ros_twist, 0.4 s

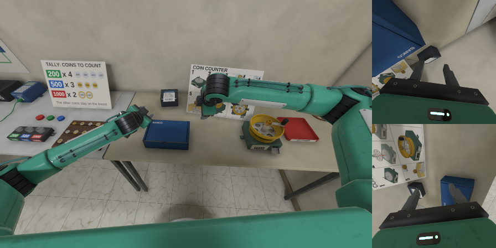R 600 -115 1023, 52 5 -85, -85 4 -52, 78. L 684 166 938, 85 -16 -51, 46 69 55, 50. Base. Head -4 48. Camera 134 -5 1443, 67 -5 -75, -7 -100 0

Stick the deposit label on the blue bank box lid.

right_twist: {linear: {x: 0.040, y: -0.196, z: 0.096}, angular: {x: -0.11, y: -0.27, z: -0.10}}
right_gripper: {position: 0.078}
left_twist: {linear: {x: 0.102, y: -0.078, z: -0.011}, angular: {x: 0.61, y: 0.10, z: -0.30}}
left_gripper: {position: 0.055}
cmd_vel: {linear: {x: 0.000, y: 0.000}, angular: {z: 0.000}}
head: {pan: 0.00, tilt: 0.00}
